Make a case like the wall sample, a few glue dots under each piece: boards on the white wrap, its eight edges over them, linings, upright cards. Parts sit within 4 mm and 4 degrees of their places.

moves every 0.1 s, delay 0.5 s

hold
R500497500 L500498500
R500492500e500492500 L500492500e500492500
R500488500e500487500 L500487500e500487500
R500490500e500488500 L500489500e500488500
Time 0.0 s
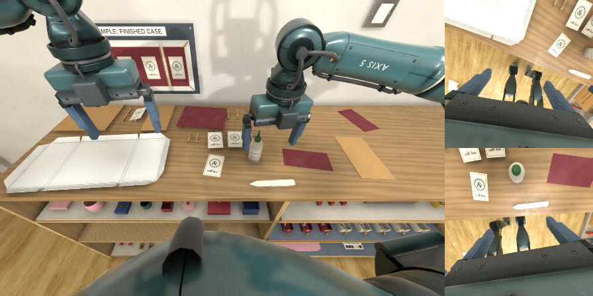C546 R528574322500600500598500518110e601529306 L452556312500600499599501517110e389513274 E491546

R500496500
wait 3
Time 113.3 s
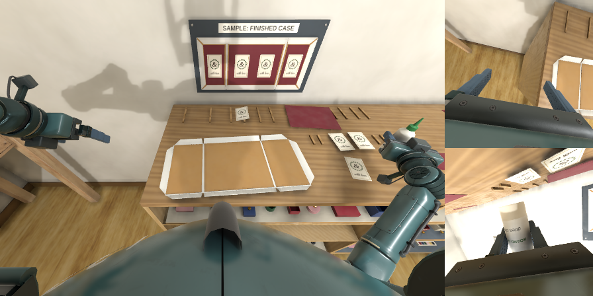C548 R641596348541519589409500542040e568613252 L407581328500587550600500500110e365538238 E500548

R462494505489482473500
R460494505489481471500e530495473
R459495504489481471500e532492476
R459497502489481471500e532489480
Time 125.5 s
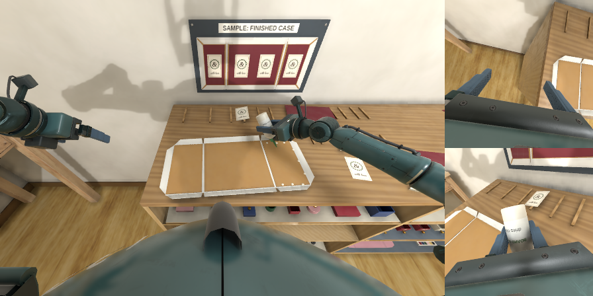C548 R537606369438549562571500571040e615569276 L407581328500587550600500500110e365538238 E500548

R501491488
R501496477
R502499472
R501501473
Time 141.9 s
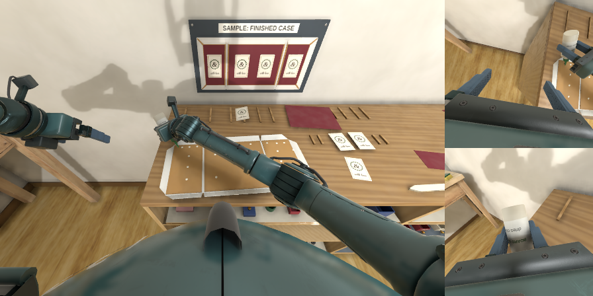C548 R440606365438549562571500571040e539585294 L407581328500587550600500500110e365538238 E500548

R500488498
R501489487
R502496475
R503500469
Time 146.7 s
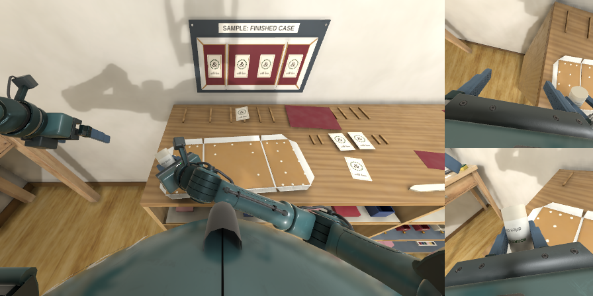C548 R458605326438548562570500571040e561603276 L407581328500587550600500500110e365538238 E500548

R500493500
R503488500
R516490501
R531496502
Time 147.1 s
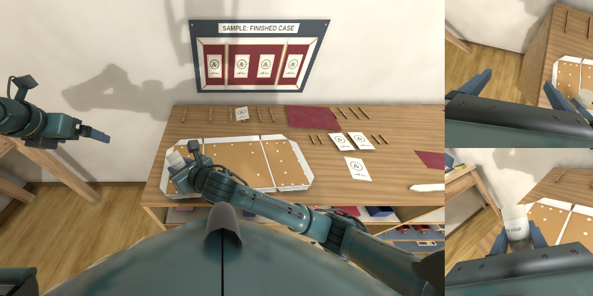C548 R464607325438548561570500571040e568603275 L407581328500587550600500500110e365538238 E500548

R539500503
R538501502
R523507501
R507512501
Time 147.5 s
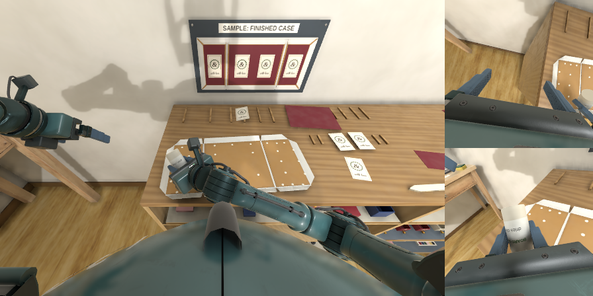C548 R465604325438548562570500571040e568603276 L407581328500587550600500500110e365538238 E500548

R500509501
R499502500
R500493500
R503487500
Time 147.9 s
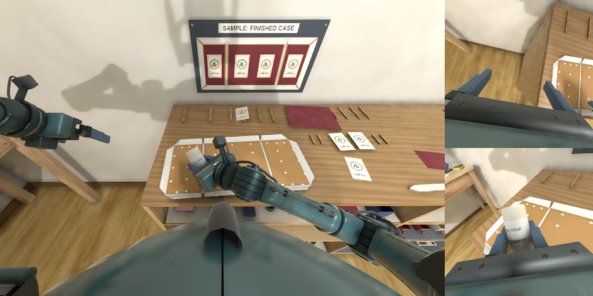C548 R481605327438548561570500571040e584600272 L407581328500587550600500500110e365538238 E500548

R516490500e516491502
R532497501e532487495
R539500502e539484489
R537501502
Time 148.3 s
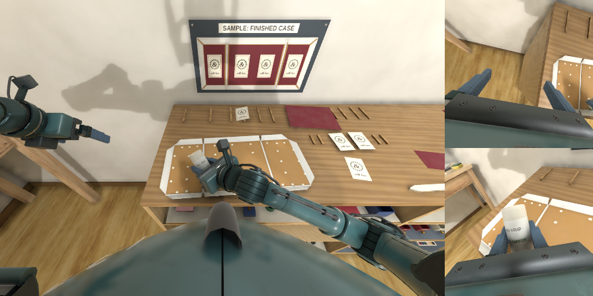C548 R481607327438548561570500571040e584601271 L407581328500587550600500500110e365538238 E500548

R523506502
R508512501
R500509500
R499502500
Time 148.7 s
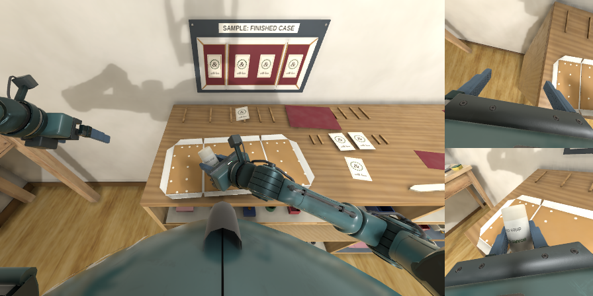C548 R492604327438548561570500571040e595596270 L407581328500587550600500500110e365538238 E500548

R500494500
R503488500
R517490501
R532496502
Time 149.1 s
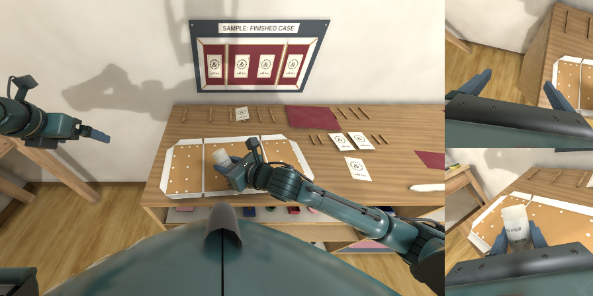C548 R498607328438548561570500571040e601594266 L407581328500587550600500500110e365538238 E500548

R539500502
R537501501
R522506501
R507512501
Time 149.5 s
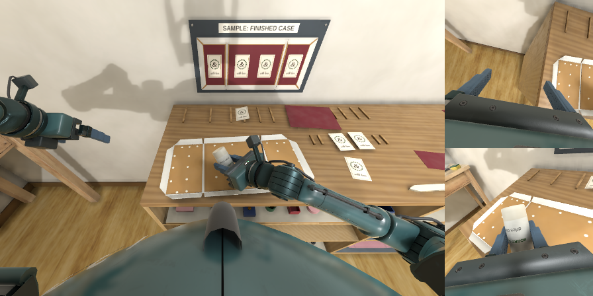C548 R499604328438548561570500571040e602593267 L407581328500587550600500500110e365538238 E500548

R501510501
R500502500
R500494499
R503488501
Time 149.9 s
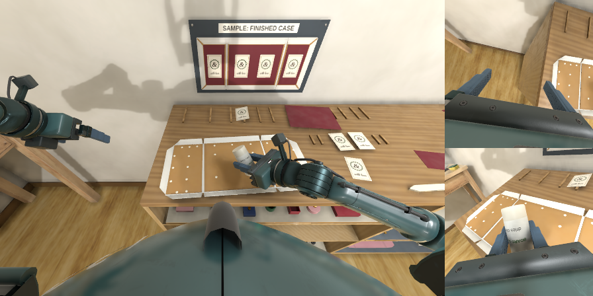C548 R515605329438548561570500571040e615583261 L407581328500587550600500500110e365538238 E500548

R517491507
R533496513
R542499515
R543500516
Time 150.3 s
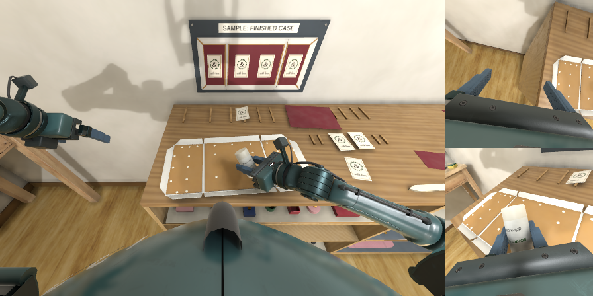C548 R515607329438548561570500571040e616583259 L407581328500587550600500500110e365538238 E500548

R542501515500501500500
R541500515
R537500514
R532500513
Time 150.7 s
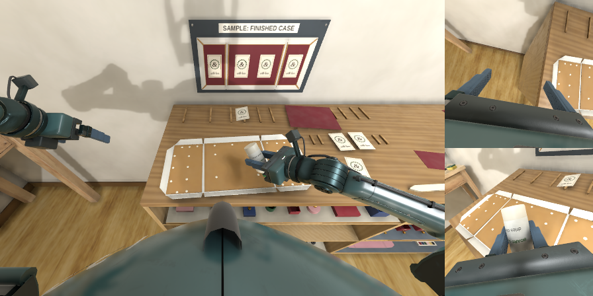C548 R525605332438549561570500571040e621576258 L407581328500587550600500500110e365538238 E500548

R527501511
R516507506501501500500
R506512502
R500509499
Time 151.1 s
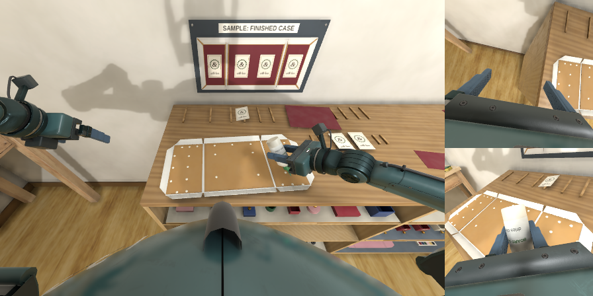C548 R543605339438549561570500571040e629561254 L407581328500587550600500500110e365538238 E500548

R500501499
R500492499
R499488503
R498491515e497498512
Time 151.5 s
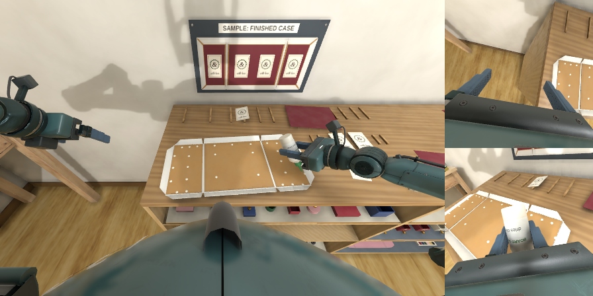C548 R552608342438548562571500571040e631554254 L407581328500587550600500500110e365538238 E500548

R498497527e493503521
R498499532
R498502529
R500507517
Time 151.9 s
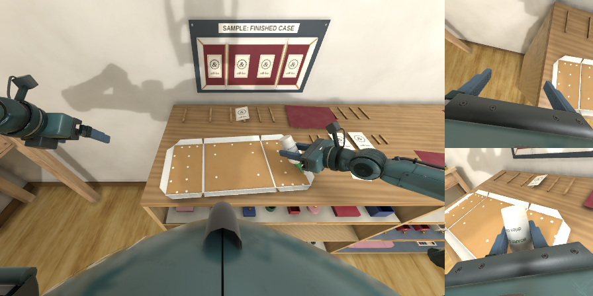C548 R552606343438548562571500571040e631554254 L407581328500587550600500500110e365538238 E500548

R501511505
R501508500
R500501500
R500493500
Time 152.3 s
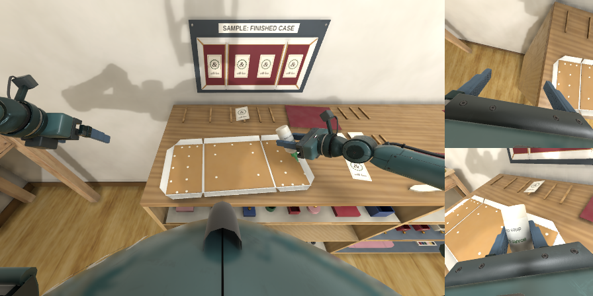C548 R551605353438548562571500571040e628555261 L407581328500587550600500500110e365538238 E500548

R500488503
R499490514
R497496526
R497500531
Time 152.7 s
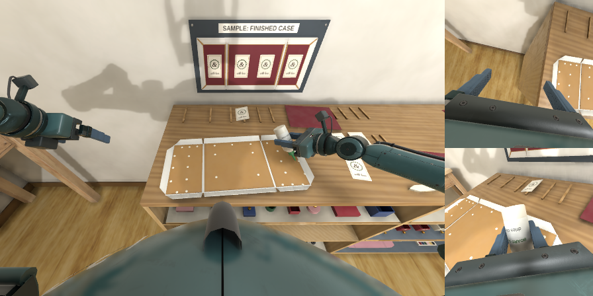C548 R551609356438548562571500571040e626558264 L407581328500587550600500500110e365538238 E500548

R498501529
R500507517
R501511505
R501508500
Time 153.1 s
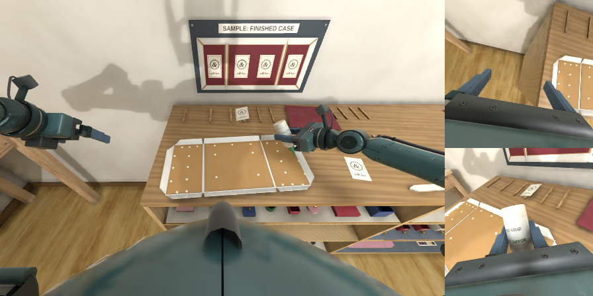C548 R550605360438548562571500571040e626558265 L407581328500587550600500500110e365538238 E500548

R500501500
R500493500
R500488499
R500491499
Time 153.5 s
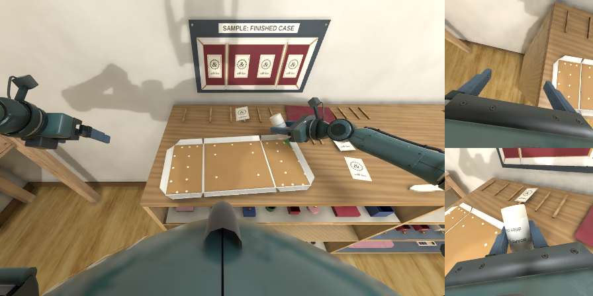C548 R550608370438548562571500571040e620563273 L407581328500587550600500500110e365538238 E500548

hold
hold
R493501512e492501512
R486503523e484505522
